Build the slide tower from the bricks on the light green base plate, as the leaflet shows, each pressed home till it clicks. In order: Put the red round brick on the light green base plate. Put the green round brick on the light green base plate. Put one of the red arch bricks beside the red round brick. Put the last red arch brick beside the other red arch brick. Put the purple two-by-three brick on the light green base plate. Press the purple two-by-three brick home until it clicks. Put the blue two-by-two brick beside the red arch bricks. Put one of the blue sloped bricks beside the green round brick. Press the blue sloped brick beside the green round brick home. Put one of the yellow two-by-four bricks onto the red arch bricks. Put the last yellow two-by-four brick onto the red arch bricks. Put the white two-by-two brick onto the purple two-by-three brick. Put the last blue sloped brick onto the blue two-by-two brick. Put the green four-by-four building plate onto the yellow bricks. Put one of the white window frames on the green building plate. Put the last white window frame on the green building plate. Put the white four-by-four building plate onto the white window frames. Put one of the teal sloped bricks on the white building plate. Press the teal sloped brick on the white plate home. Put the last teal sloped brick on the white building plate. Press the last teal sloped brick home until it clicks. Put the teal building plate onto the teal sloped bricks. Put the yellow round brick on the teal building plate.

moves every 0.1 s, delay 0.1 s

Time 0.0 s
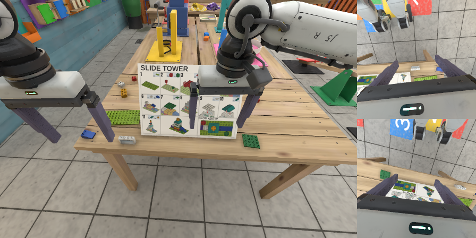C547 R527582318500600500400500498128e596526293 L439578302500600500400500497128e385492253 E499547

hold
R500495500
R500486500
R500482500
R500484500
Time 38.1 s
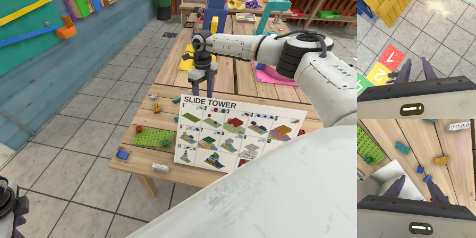C550 R532622373512598484579500562076e571543330 L384634252467592479448500585037e385580194 E471550

R556506482499523499500
R555507482500523500500
R555508481500523500500
R555509481499523500500
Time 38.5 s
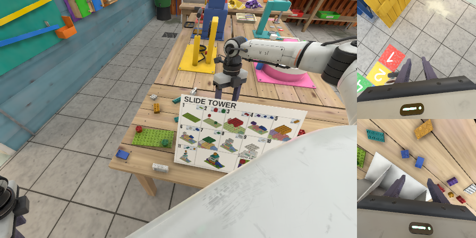C550 R557625365506598481595500530076e594543320 L384634252467592479448500585037e385580194 E471550

R555511481499522500500
R554513483500520500500
R554514484500518500500
R551517487499516500500
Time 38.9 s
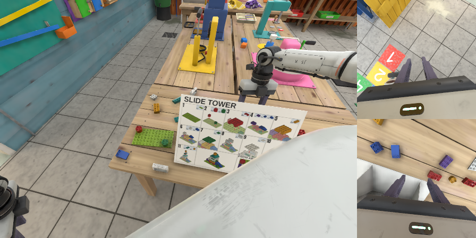C550 R581630357499598480600501498076e611541307 L384634252467592479448500585037e385580194 E471550

R545520490499514500500
R534522494500510499500
R522523497500507499500
R510519499500504500500
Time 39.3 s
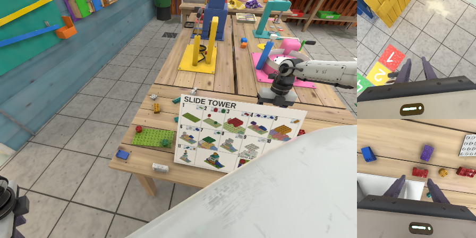C550 R599639353495598479598500479076e617541301 L384634252467592479448500585037e385580194 E471550

R503514500
R501507500
hold
R499500500
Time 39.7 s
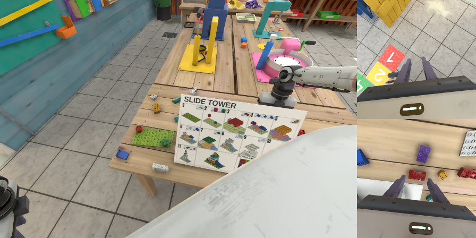C550 R601644353494598479597501477076e616542302 L384634252467592479448500585037e385580194 E471550

hold
hold
hold
R500507500
R501514499
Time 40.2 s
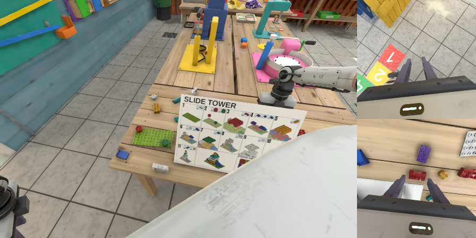C550 R600644353495598480597501477076e616542302 L384634252467592479448500585037e385580194 E471550

R501517499
R500515500
R500509500
R500504500
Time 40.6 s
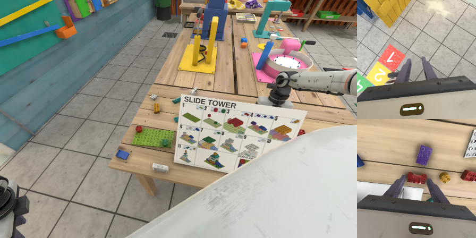C550 R601650353495598479597501477076e614545304 L384634252467592479448500585037e385580194 E471550

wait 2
R500500500500500500460
R500500500500500500460
R500500500500500500460
hold
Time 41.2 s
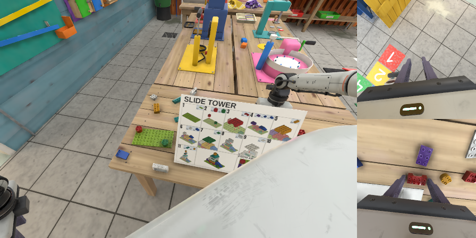C550 R601652353495598479597501477076e613545304 L384634252467592479448500585037e385580194 E471550

hold
R500500500500500500460
R500500500500500500490
R500500500500500500490
R500500500500500500490
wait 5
R493488505e499494503
R484477511
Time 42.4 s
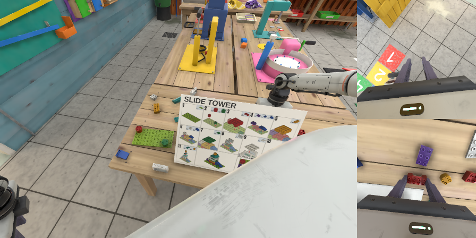C550 R601652353495598479597501477062e613545304 L384634252467592479448500585037e385580194 E471550

R471473518500499499500
R460474523500497500500
R455475526500496500500
R453478527500495500500
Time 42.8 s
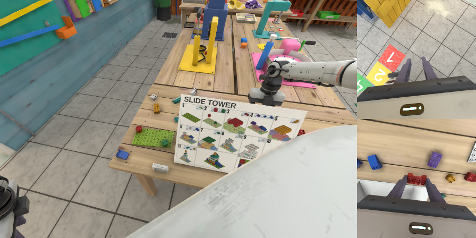C550 R589641360495598480598500479062e610543308 L384634252466592479448500585037e385580194 E471550

R451481525500492500500
R450482524500490500500
R449484522500487500500
R448486520500485500500
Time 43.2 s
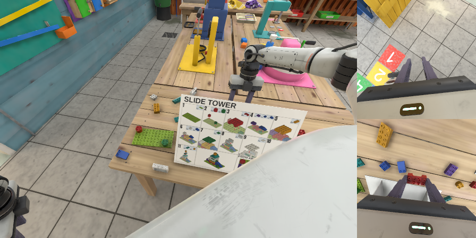C550 R567632371498598479599500490062e596544319 L384634252466592479448500585037e385580194 E471550

R447488518501481500500
R446490516501477500500
R444492513501474500500
R444494510500470500500
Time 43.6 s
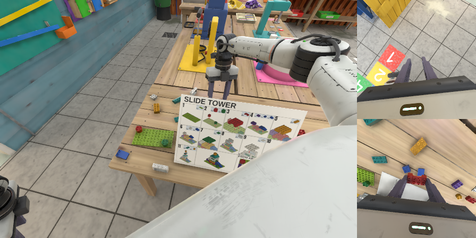C550 R544626379504598479598500519062e576544328 L384634252466592479448500585037e385580194 E471550

R445497506500465500500
R446499502501462500500
R450500498501460500500
R455501496500460500500
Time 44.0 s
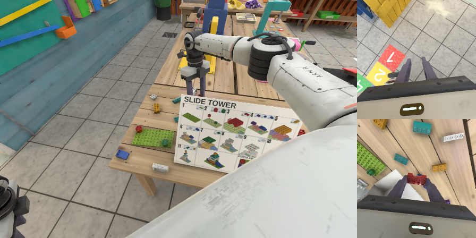C550 R519625382513598484576500565062e551545331 L384635252466592479448500585037e385580194 E471550

R458503493500460501500
R460505491500460501500
R463505488500460501500
R466506486500460500500
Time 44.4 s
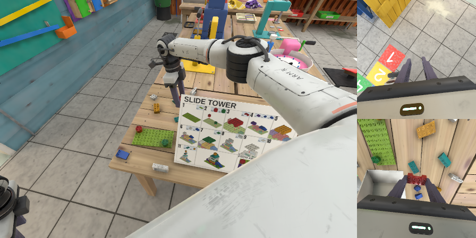C550 R500626379520598495524500597062e538545329 L384634252466592479448500585037e385580194 E471550

R468507484500460500500
R469508482500461501500e496495500
R471508480500461501500e497496501
R472509479500460500500
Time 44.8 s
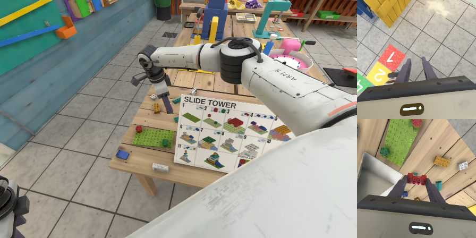C550 R486629372519598508464500593062e535544328 L384635252467592479448500585037e385580194 E471550

R473511477500460500500
R474512474499461500500
R476512472499463500500
R478513472500466500500
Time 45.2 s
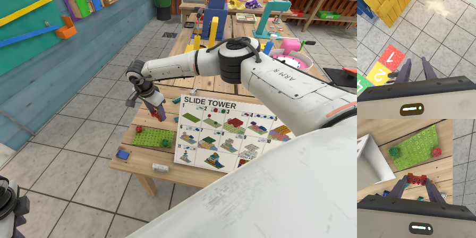C550 R474634362512598517417500556062e534545328 L384635252467592479448500585037e385580194 E471550

R482514475500472501500
R487515479499479501500
R493514488499488500500
R497512496500495500500
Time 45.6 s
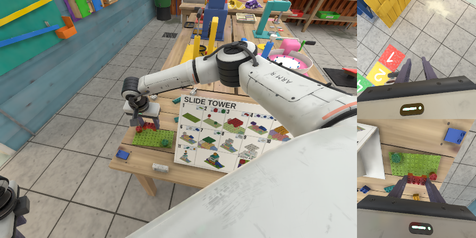C550 R466640351503598520401500515062e534547328 L384635252467592479448500585037e385580194 E471550

R500507500
hold
R500500500
hold
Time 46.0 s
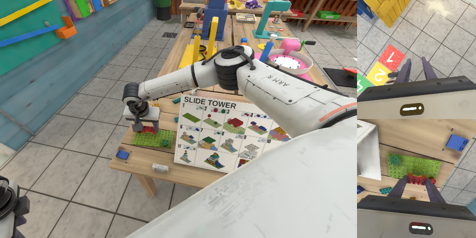C550 R465643350502598521401500510062e533549327 L384635252467592479448500585037e385580194 E471550

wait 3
R500501500
R500504501
R500510501500499500500
R500515500
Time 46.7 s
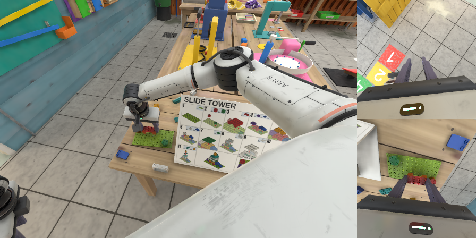C550 R465644350502598520401499510062e533549327 L384635252467592479448500585037e385580194 E471550

R500512500
R500507500
R500504500
R500506500
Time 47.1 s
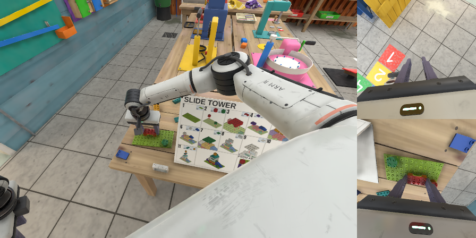C550 R465649350502598520400500510062e532552326 L384635252467592479448500585037e385580194 E471550

R502512499
R504518497
R504517497
R505516497
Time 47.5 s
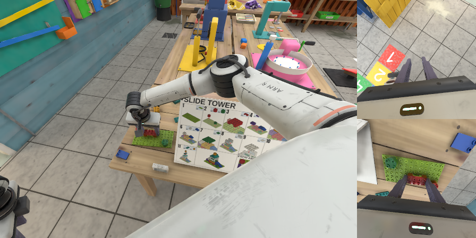C550 R465651351501598522400499510063e531554327 L384635252466592480448500585037e384580195 E471550

hold
hold
R503509498
R501502499498500499510
R501501499498500499507
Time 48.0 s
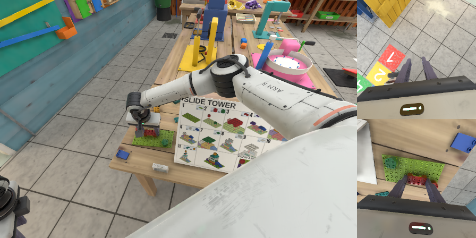C550 R465651350501598522401498510062e532553326 L384635252467592480448500585037e385580194 E471550

hold
hold
hold
hold
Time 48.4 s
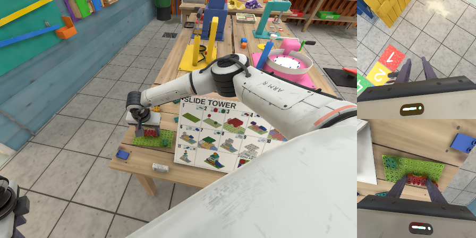C550 R465651350501598521401499510073e532553326 L384635252467592479448500585037e385580194 E471550

hold
hold
R499489500
R500479503500503500500
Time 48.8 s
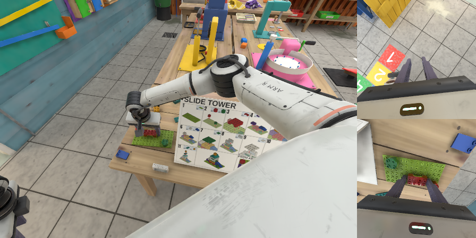C550 R465651349502598520400500510069e532553326 L384635252467592479448500585037e385580194 E471550

R504481518499516500500
R508488533498529500507
R515489543498537500500
R523486547498539501500
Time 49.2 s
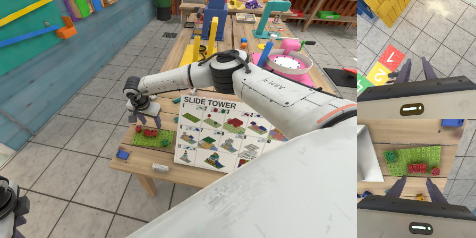C550 R468643359507598517408500539069e530551326 L384635252467592479448500585037e385580194 E471550

R532483546498539502500
R539482541499538502500
R545482534499536502500
R550483526499535502500
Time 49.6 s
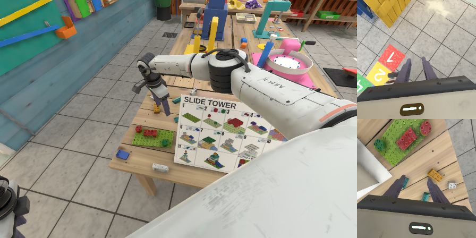C550 R483635378512599508446500584076e529550326 L384635252467592479448500585037e385580194 E471550

R554485519500535501500
R556487513500534502500
R558488507500532502500
R559490503500532502500
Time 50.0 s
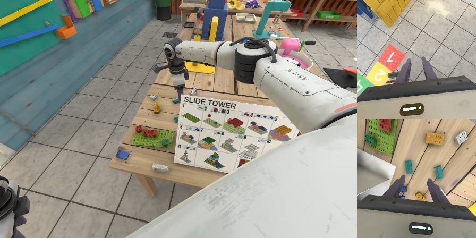C550 R507629386511599501496500600076e545546330 L384635252467592479448500585037e385580194 E471550

R558492499500531502500
R558493496500530502500
R558495493500529501500
R558497491500528501500
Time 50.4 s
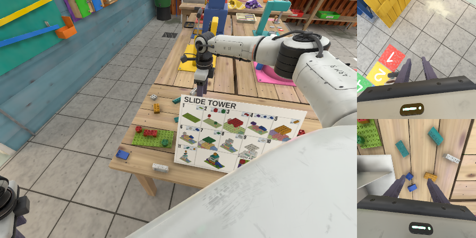C550 R532625385507600497542500591076e569543330 L384635252467592479448500585037e385580194 E471550

R558498489501527501500
R558499487501526501500
R558501486500525501500
R557502486500524501500
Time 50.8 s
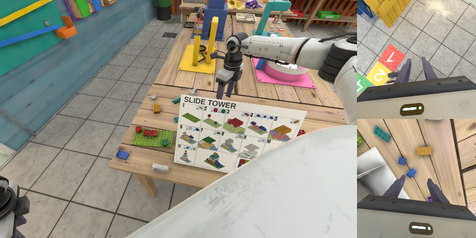C550 R558625380504600496574500567076e592541322 L384635252467592479448500585037e385580194 E471550

R557503485501523501500
R557504484501522500500
R557505483501521500500
R556506483501520500500
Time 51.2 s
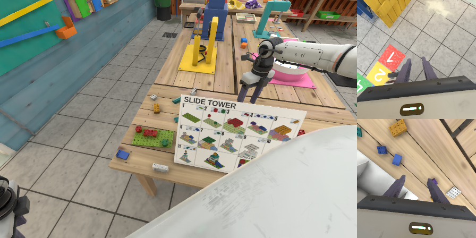C550 R583626373501600497593500537076e608540310 L384635252467592479448500585037e385580194 E471550

R556508482501519500500
R556509483501518500500
R556510482501516500500
R556511482501515500500
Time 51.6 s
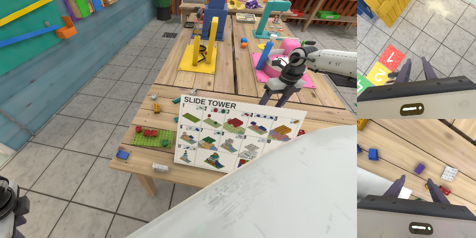C550 R608630365500600498600500509076e619539298 L384635252467592479448500585037e385580194 E471550

R555513481500514500500
R554514481500513500500
R551515483501511499500
R547516484501510499500
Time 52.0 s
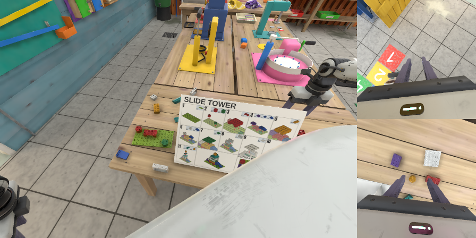C550 R632635357499600499599501488076e623537291 L384635252467592479448500585037e385580194 E471550

R538516487500508499500
R528516491500505500500
R515515495500503500500
R505512499
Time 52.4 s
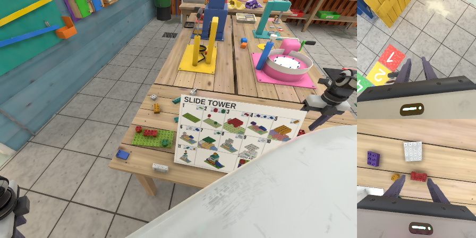C550 R648642352499600500597501477076e623538292 L384635252467592479448500585037e385580194 E471550

R500507500
hold
hold
hold
hold
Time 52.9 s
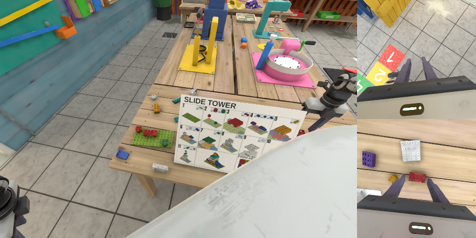C550 R648645352499600500597501477076e621539293 L384635252467592479448500585037e385580194 E471550

R502502499
R503506499
R502514499
R500520500
R500516500
